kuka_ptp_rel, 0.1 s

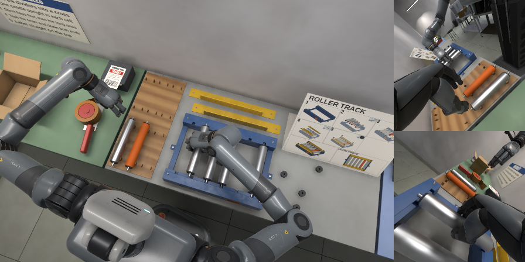R joints 47 45 -62 113 81 -59 -34, 443 22 89, 0 1 -100, -18 98 1, 31, tips 17 24 123, 26 72 125, 6 72 124, -14 43 56. L joints -15 83 18 114 121 -84 -73, 400 381 209, 1 0 -100, 0 100 0, 43, tips 17 -17 124, 26 -76 125, 6 -76 125, -13 -40 66. Torso joints 693. Base. Camera 124 -143 1221, 32 17 -93, 46 -89 -1

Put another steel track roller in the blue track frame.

R: PTP_REL {A1 -0.15, A2 0.23, A3 0.08, A4 0.09, A5 0.12, A6 0.04, A7 -0.21}
R: GRIP(16.1)
L: PTP_REL {A1 -0.08, A2 0.01, A3 0.10, A4 0.11, A5 -0.01, A6 0.02, A7 0.08}
L: GRIP(42.9)
